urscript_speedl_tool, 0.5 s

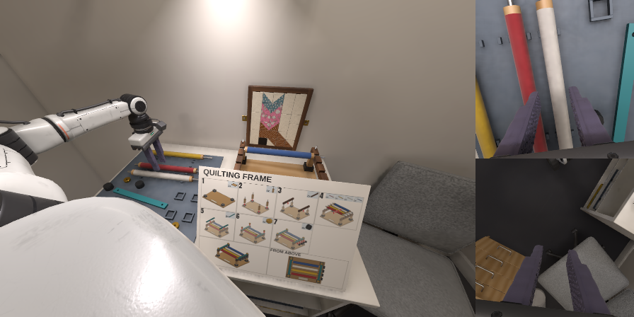R 437 229 -126, 0 100 1, -21 -1 98, 34. L -337 457 509, 1 100 1, -15 1 -99, 41. Base. Head 40 40. Camera 553, 0 64 77, 100 0 0

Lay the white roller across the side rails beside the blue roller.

speedl(in_tool([0.000, 0.000, 0.000, 0.00, 0.00, 0.00]), a=5) # right
rq_move(187) # right
speedl(in_tool([-0.017, 0.004, 0.029, -0.01, 0.00, 0.00]), a=5) # left
rq_move(173) # left
set_base([0.000, 0.000, 0.000])
set_head([0.00, 0.00])
